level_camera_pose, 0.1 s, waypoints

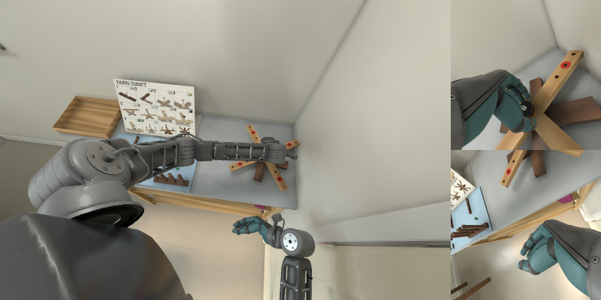R 41 706 49, -94 33 -12, 22 80 55, 10, tips 15 34 125, 21 59 125, 4 59 125, -12 60 122. L 211 786 407, 1 100 0, -2 0 -100, 43, tips 15 -18 124, 24 -76 125, 7 -76 125, -10 -40 66. Base. Head 61 62. Camera 878, 0 88 47, 100 0 0
R510676262406533488522580555010t500500500i500500500m500500500r500500500 L553697352501600500498500400043t500500500i500500500m500500500r500500500 B500500500 E500500

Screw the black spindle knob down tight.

R510677262407534488522581555010t500500499r500501500 L553697352499600501541501409043
